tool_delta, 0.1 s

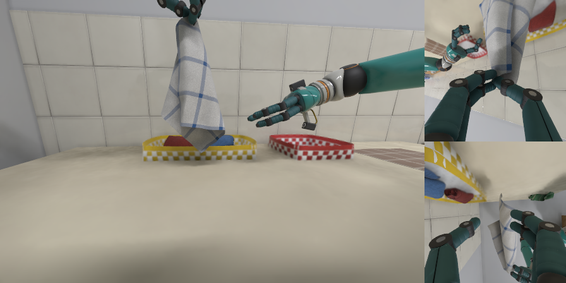R 116 17 373, -92 38 1, -1 -1 -100, 51, tips 0 -34 146, 12 34 147, -12 33 147. L -41 -184 320, 46 62 63, -81 0 58, 0, tips 0 5 143, 12 -6 145, -12 -5 145. Base. Head -3 12. Camera 935, 0 21 98, 100 0 0

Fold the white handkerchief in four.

R500500500500500500499t500500500m500500500 L500500500t500485492i500513494m500512494 B500500500
